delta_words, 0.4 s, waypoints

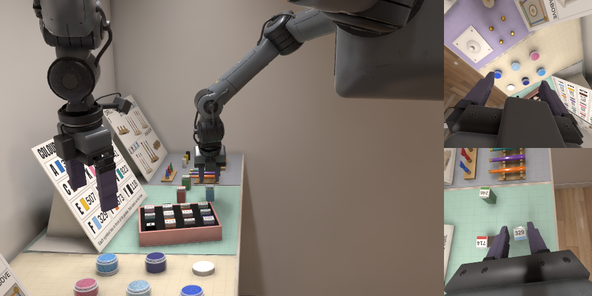R -47 454 1469, -5 84 54, 100 0 9, 38. L -226 268 792, 1 98 20, -69 -14 72, 94. Base. Camera 533, 0 24 97, 100 1 0

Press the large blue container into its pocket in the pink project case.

R left 1 down 21 tipaway 0 close 16 L right 0
